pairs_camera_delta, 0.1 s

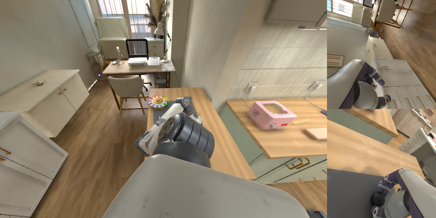R 220 127 775, 0 74 67, 89 30 -33, 28, tips 15 24 124, 24 68 125, 6 67 126, -10 40 66, -21 39 60. L -511 423 2, -57 60 56, 6 71 -70, 12, tips 15 -28 125, 16 -66 126, 7 -43 74, -10 -40 66, -22 -39 59. Base. Head -73 42. Camera 640, 0 -74 -67

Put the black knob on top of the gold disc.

R: grip=-15 thumb thumb_x=+0 thumb_y=-1 thumb_z=+0 index index_x=+0 index_y=-5 index_z=+0 middle middle_x=+0 middle_y=+0 middle_z=+0 little little_x=+0 little_y=+0 little_z=+0 | L: grip=-1 thumb thumb_x=+0 thumb_y=+1 thumb_z=+0 index index_x=+0 index_y=+0 index_z=+0 middle middle_x=+0 middle_y=+0 middle_z=+0 ring ring_x=+0 ring_y=+0 ring_z=-1 little little_x=+0 little_y=+0 little_z=+0 | base forward=+0 left=+0 turn_left=+0.0 | head pan=+0.2 tilt=+0.0
